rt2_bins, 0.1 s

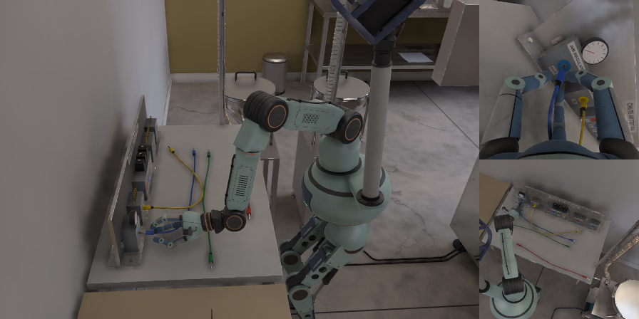R 606 273 901, 98 0 -22, 11 -86 49, 28, tips 0 -22 147, 19 11 147, -19 11 147. Base. Camera 437 1266 1856, -7 -82 -57, -100 7 2

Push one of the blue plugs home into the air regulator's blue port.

0 128 127 128 128 128 128 223 128 128 128 128 128 128 128 128 128 128 128 128
